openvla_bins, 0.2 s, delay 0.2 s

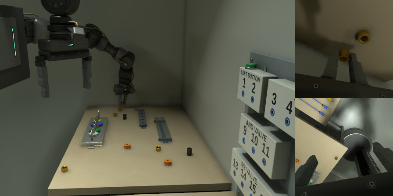R -198 -25 690, -1 96 26, -64 20 -74, 110. L -153 26 1684, -15 82 55, -90 12 -43, 21. Base. Camera 517, 0 -96 -27

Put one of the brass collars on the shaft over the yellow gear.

128 128 128 128 128 128 255 119 129 101 128 78 115 0 128 128 128
